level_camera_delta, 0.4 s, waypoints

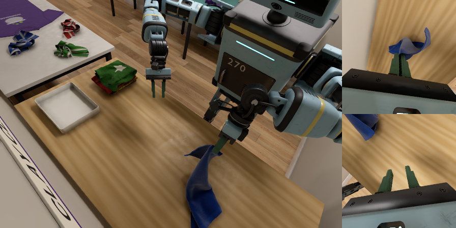R 2 617 603, 8 81 -58, -99 1 -12, 33. L 206 533 290, -29 91 -30, 49 41 77, 3. Base. Camera 844, 8 78 62, 100 -10 0

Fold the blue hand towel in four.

R500500501 L500500500500500500502 B500500500
